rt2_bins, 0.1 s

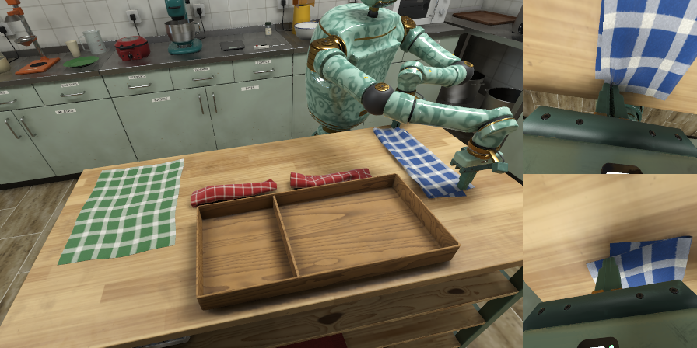R 672 -198 15, 1 1 -100, -45 -89 -1, 0. L 333 -27 14, 0 0 -100, -48 -88 0, 4. Base. Camera 837 -1034 606, -65 43 -63, 59 81 -6

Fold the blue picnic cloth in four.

0 128 127 127 128 128 128 255 128 127 128 128 128 128 240 128 128 128
